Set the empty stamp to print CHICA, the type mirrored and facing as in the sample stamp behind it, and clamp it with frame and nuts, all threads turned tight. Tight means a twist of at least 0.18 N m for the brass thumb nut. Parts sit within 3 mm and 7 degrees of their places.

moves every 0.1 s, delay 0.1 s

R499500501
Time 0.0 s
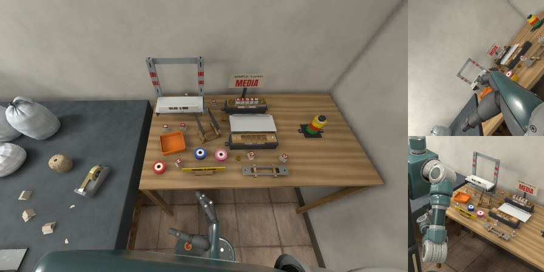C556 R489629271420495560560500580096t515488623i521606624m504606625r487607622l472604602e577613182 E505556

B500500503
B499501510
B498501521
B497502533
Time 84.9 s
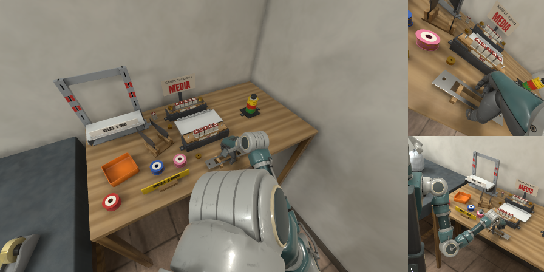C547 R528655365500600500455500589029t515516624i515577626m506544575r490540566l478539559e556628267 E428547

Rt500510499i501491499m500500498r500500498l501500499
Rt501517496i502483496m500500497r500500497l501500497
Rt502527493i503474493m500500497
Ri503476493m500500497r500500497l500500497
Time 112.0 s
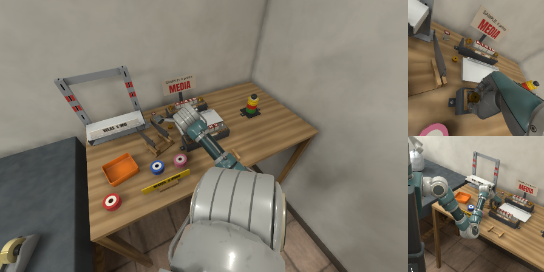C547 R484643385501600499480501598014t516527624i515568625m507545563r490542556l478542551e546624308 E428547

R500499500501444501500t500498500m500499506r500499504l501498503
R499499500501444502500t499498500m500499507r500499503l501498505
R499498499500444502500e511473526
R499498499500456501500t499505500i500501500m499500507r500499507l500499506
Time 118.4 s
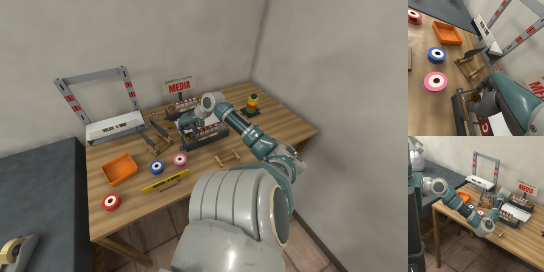C547 R484643385500600500407500537009t514531624i516565625m507543565r490541558l479541553e560608316 E428547

R500500498500554500500m500501498l500501498e489525481
R500500499500555500500r499501499
R500500499500556500500
R500500499499556500500
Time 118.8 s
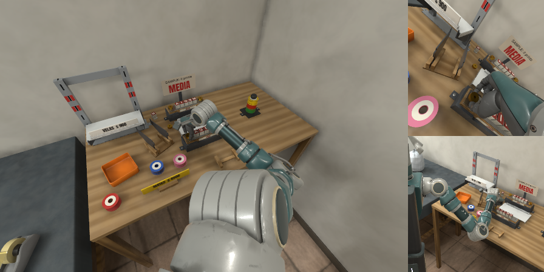C547 R484643385500600500461500592009t514531624i516566625m507544563r490542556l479542551e552619310 E428547

R499499499499556499500
R499499499499546499500
R500499499500525499500
hold
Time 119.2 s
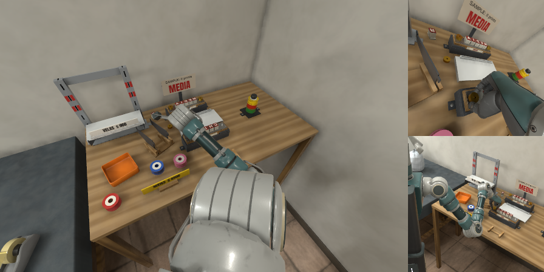C547 R484643385499600501532500595009t513531624i516565625m507544563r490542556l478542551e537625312 E428547

R501499498
hold
Rt502507498i501493498
R501499499t500501500i500499500
R501499499500501500500t500499500i500501500
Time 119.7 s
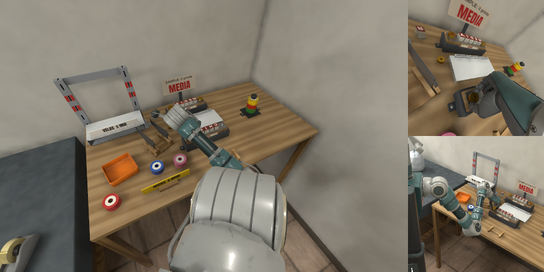C547 R484643385500600500532500595011t514529624i516566625m507544563r490542556l478542551e536625312 E428547

R501500499500500500500t500499500i500501500
R500500499500489500500t500499500i500502500
R501500500500468500500i500501500
R501499500500452500500e545482495
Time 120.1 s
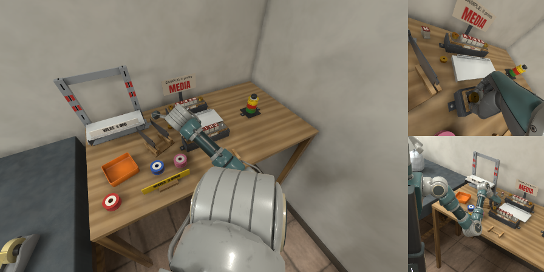C547 R484643385501600499503501600014t514528624i516568625m507544563r490542556l478542551e542624311 E428547

R501498499501445501500i500499500
R500498499501444501500
R500499500501444501500
R500499500501445501500i500499500
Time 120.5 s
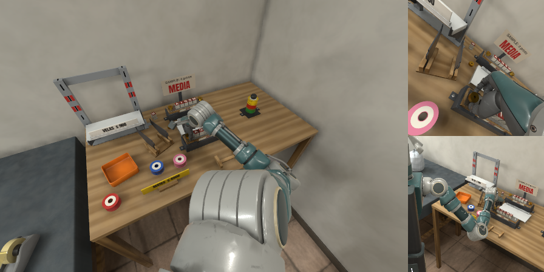C547 R484643386501600500429501570013t514528624i516568625m507544563r490542556l478542551e558612313 E428547

R500498500501446501500e509473522
R499498499501454501500t501504500i499500500m500499511r500498510l500497509
R498498499500474502500t501505500
R499499499500491501500t501502500
